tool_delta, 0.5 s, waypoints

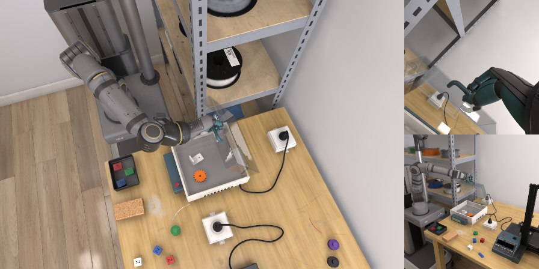R 32 749 363, 49 85 20, 81 -53 27, 1, tips 13 30 105, 17 43 105, 3 44 105. Camera 1821, -1 91 41, 100 1 0

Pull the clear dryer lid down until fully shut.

R500370509502502500499t501512496i499494497m500499499
